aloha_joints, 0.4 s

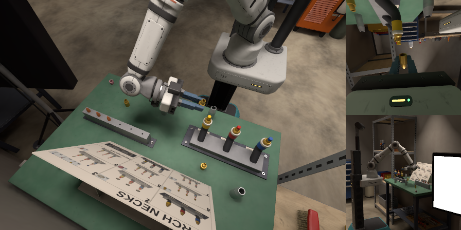R joints 34 44 102 47 102 24, 477 -86 193, -16 97 -21, -99 -16 0, 20. Torso joints 515. Base. Camera 795 -57 609, -50 -19 -84, -38 93 1
[0.589, 0.772, 1.781, 0.820, 1.772, 0.426, 0.18, 0.515, 0.000, 0.000, 0.000]

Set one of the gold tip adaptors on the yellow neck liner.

[0.578, 0.899, 1.732, 0.899, 1.911, 0.394, 0.00, 0.515, 0.000, 0.000, 0.000]
